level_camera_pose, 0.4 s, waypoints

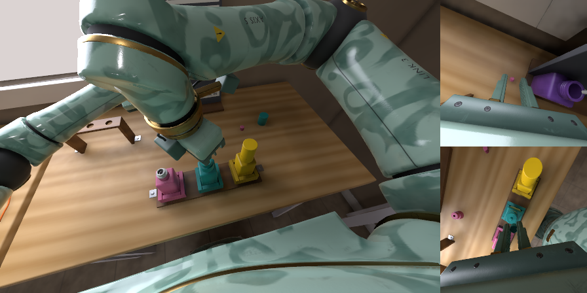R -38 263 164, 13 98 15, 77 0 -64, 14. L -269 382 440, -21 85 48, 92 -1 40, 27. Base. Camera 444, 0 82 57, 100 0 0
R490566291513598515577500436014 L433595360479585548592499540027 B500500500

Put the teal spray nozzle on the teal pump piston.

R490566291513598515577499436000 L433596360480585548592499540027
